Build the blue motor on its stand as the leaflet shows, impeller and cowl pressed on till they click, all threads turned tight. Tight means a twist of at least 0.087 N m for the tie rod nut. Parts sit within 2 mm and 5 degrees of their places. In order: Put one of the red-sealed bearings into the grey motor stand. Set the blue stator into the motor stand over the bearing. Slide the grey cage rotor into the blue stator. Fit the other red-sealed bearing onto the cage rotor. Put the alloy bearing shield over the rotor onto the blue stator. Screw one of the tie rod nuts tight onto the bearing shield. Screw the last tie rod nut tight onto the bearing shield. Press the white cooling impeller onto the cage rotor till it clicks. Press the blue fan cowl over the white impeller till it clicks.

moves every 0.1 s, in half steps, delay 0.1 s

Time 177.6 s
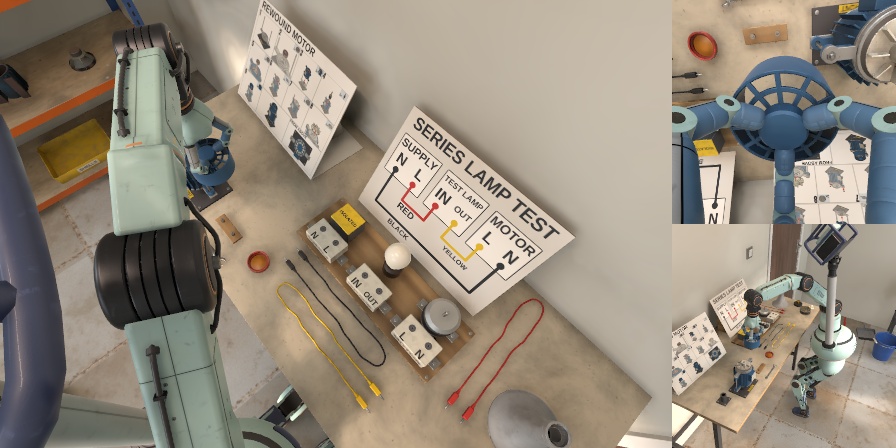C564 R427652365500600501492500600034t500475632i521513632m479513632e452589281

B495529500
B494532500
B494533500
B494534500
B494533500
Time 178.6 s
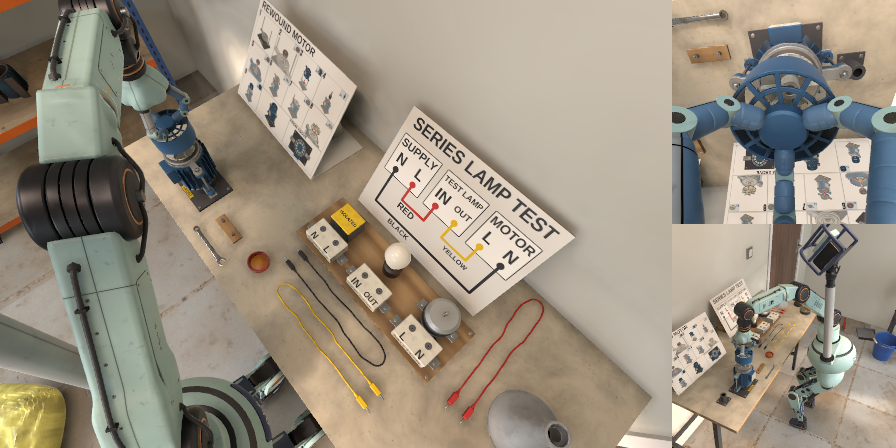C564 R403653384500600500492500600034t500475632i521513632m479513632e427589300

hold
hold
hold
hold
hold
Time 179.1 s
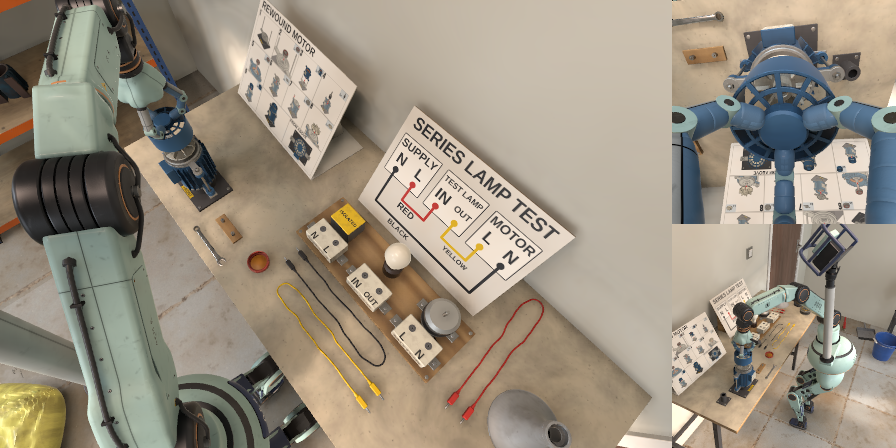C564 R403653385500600500492500600034t500475632i521513632m479513632e427589301

hold
R500504500
R499508498497500499500
R499510498
R499512498497500499500
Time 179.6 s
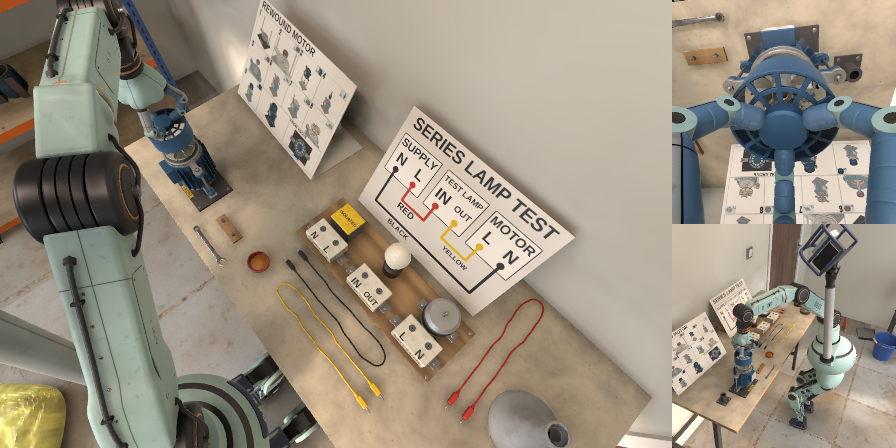C564 R402654384501600499492501600034t500475632i521513632m479513632e426590302

R501510497
R501510497497502499500
R499510498
R498512501500500500500
R500510500
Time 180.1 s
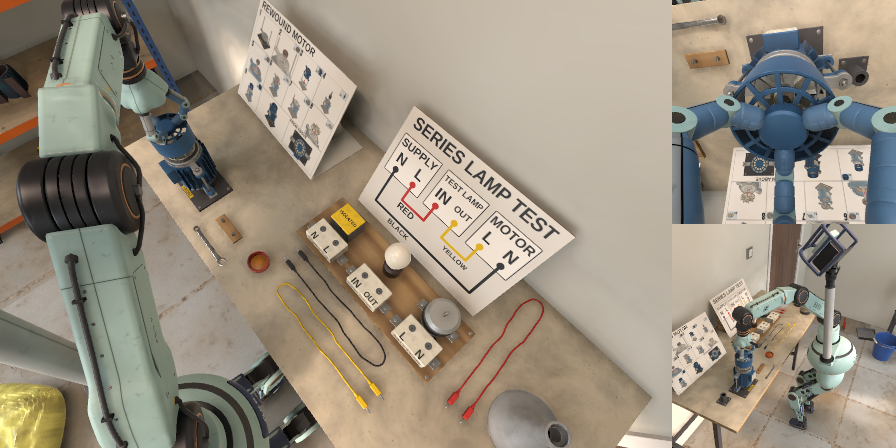C564 R402657384501600498493502600034t500475632i521513632m479513632e426591302

R502510499
R500510500
R500510500
R500510500
R500510500
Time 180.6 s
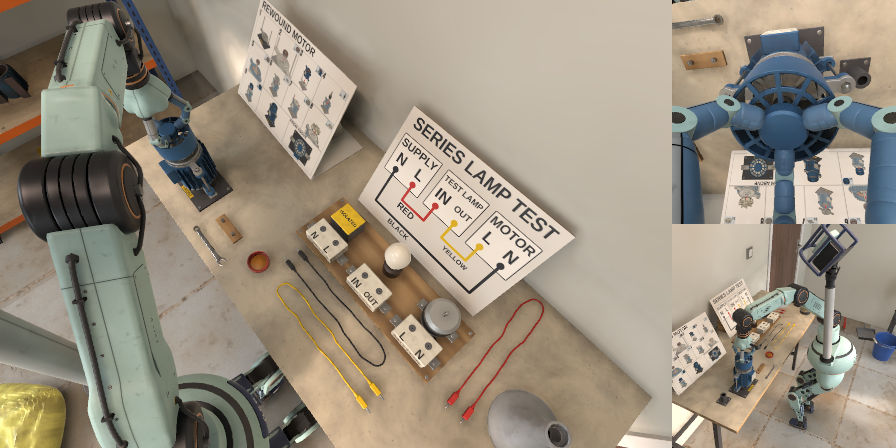C564 R403660384501600498492502600034t500475632i521513632m479513632e426591302

R500512500
R500512500
R500510500
R500510500
R499510498t500523482m528484477
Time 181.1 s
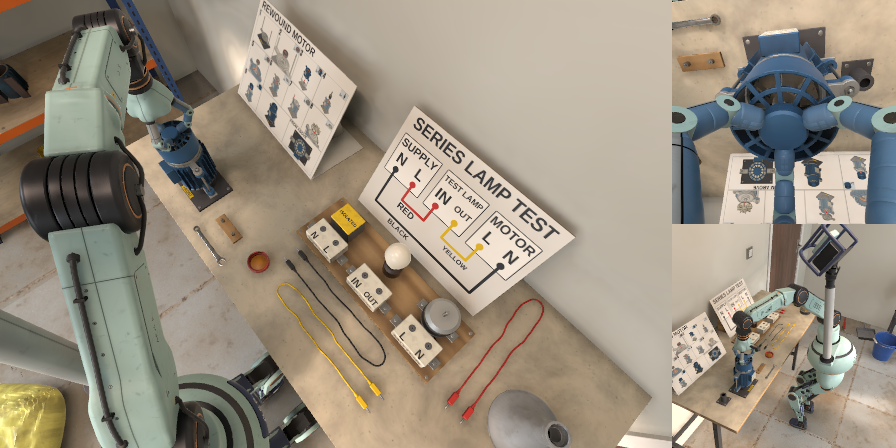C564 R403663384501600498492502600034t500475632i521513632m479513632e426592303

R499512498
R500510500
R500510500
R498512501
R500500500
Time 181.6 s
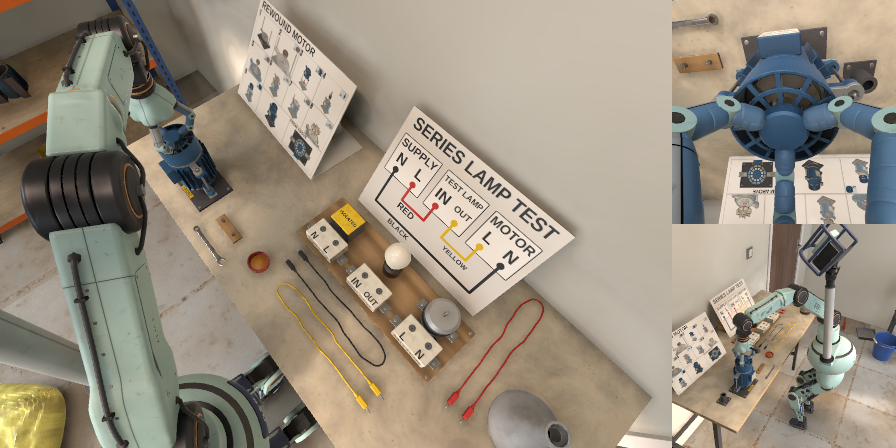C564 R403666384501600498492502600034t500475632i521513632m479513632e426592303

hold
R498500501
hold
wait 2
R500504500
R500508500
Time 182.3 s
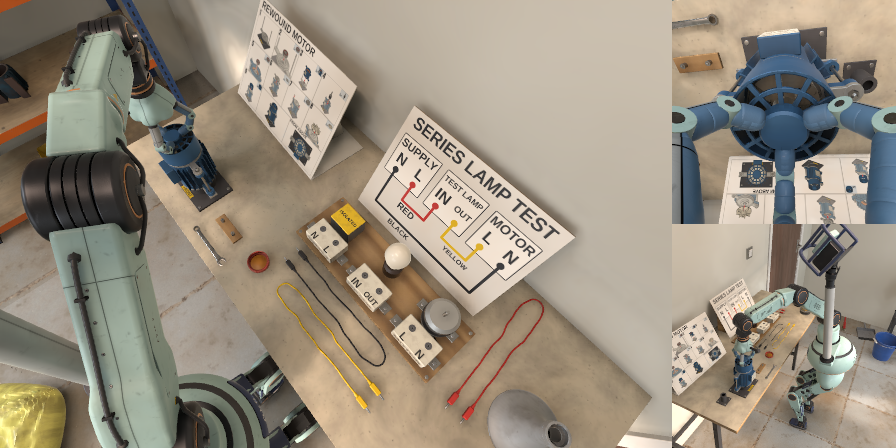C564 R403666384501600498492502600034t500475632i521513632m479513632e426592303

R498512501
R498516501
R498520501
R498522501
R498524501t500521486m528482475
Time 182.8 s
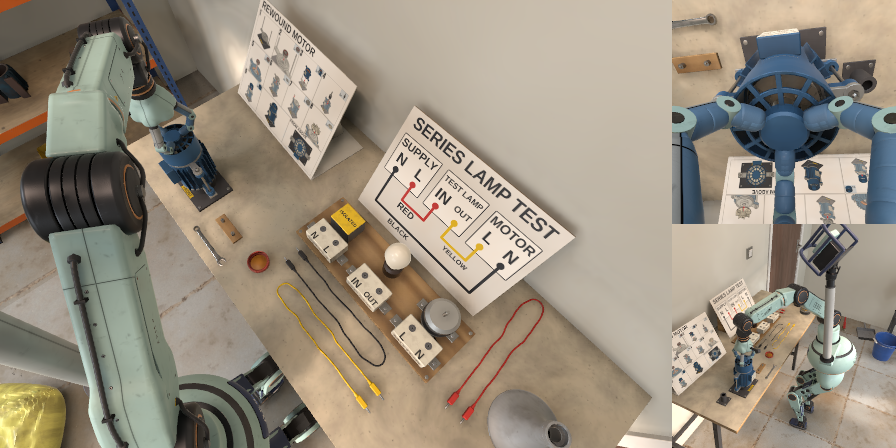C564 R403666384501600499492501600034t500475631i521513631m479513632e426592303

R498528501
R498528501
R498530501
hold
R497528499
R497520499
R497512499
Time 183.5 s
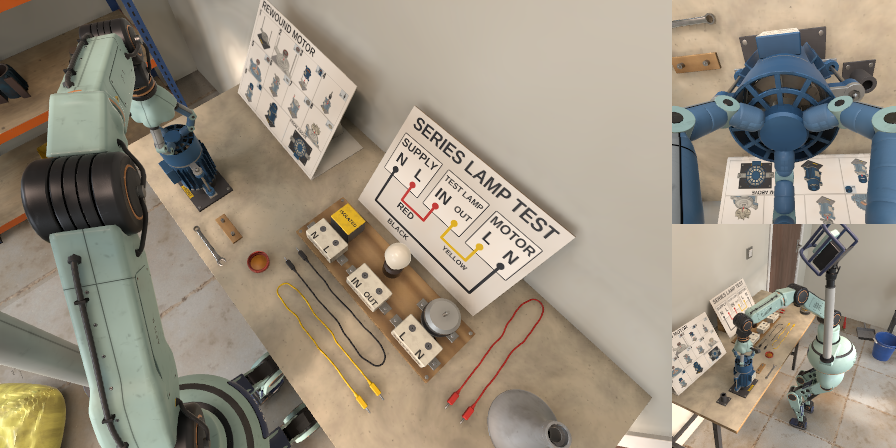C564 R403666384501600499492501600034t500475631i521513631m479513631e427592303

R497504499
R497496499
R497496499
R497496499
hold
hold
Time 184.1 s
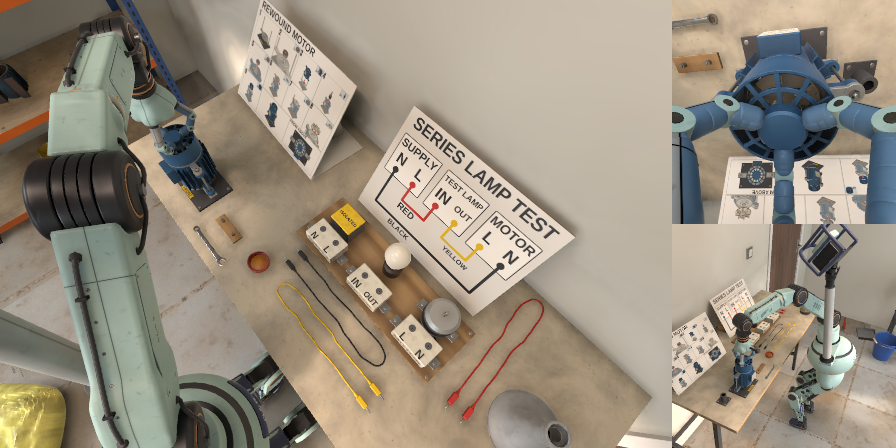C564 R403666384501600498492502600034t500474632i521512631m479512632e426592303

Rt500512493i484491490m517490489
R497494499t500501500i499500500m501500500
R497492499t500498500i501501500m499501500
R497490499t500496500i503502500m497502500
R497476499t500493500i506503500m495503499
R501456497t500495500m495503499
R504430489t500498500m497502500
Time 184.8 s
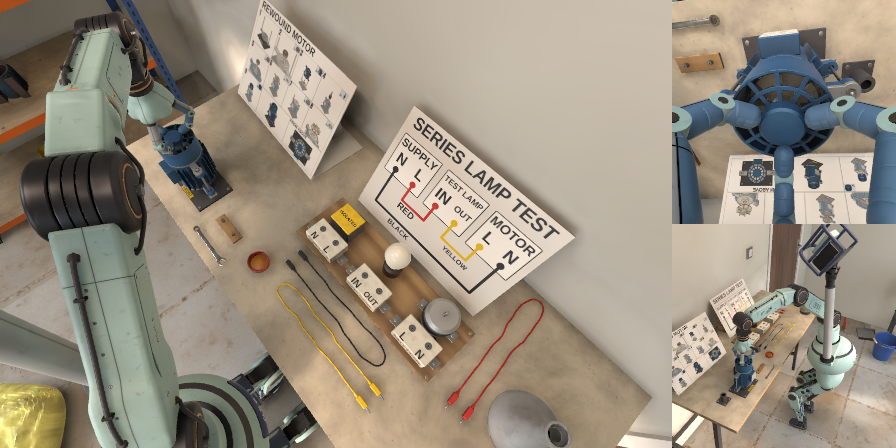C564 R402662384501600498492502600045t500468632i525515632m474515632e426591302

R505414478
R511420456
R516438438
R517460444
R513476459
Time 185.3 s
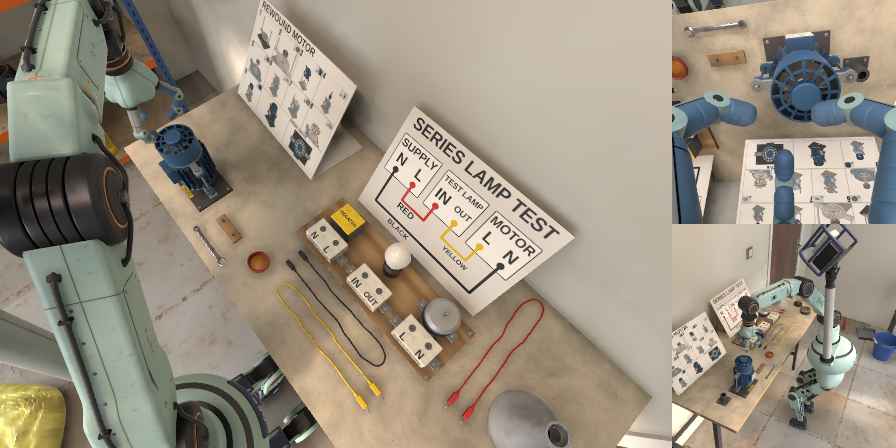C564 R405642373501600499492502600048t500468632i528516632m472516632e430578290

R504490481
R500498496
hold
hold
hold
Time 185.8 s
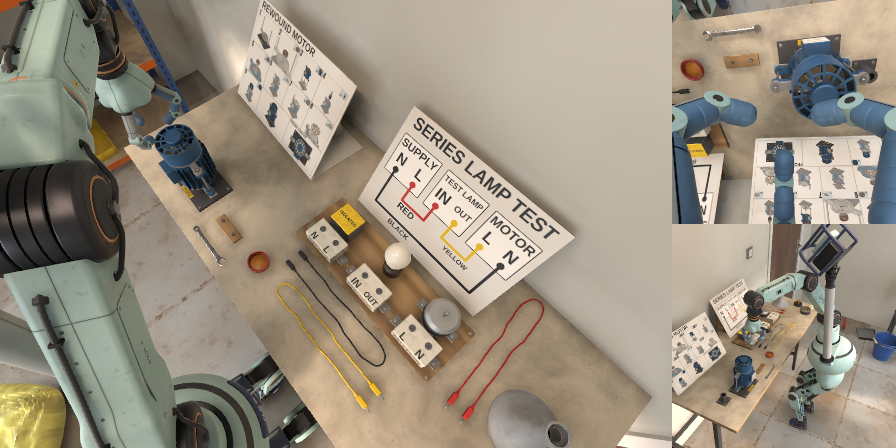C564 R406641370501600498492502600048t500468632i528516632m472516632e431576288

hold
hold
hold
hold
hold
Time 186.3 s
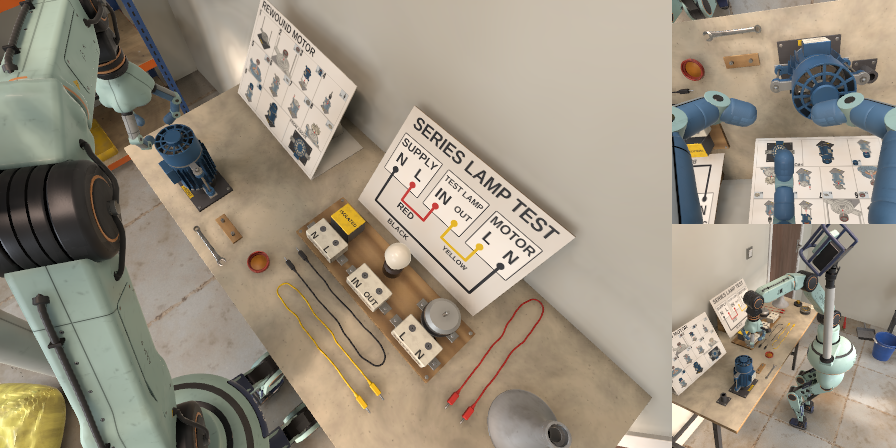C564 R406641370501600498492502600048t500468632i528516632m472516632e431576288

hold
hold
hold
hold
hold
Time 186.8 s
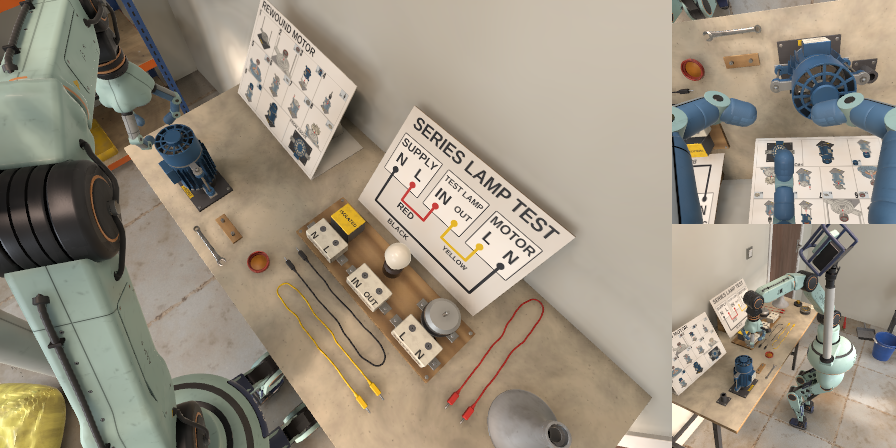C564 R406641370501600498492502600048t500468632i528516632m472516632e431576288

done
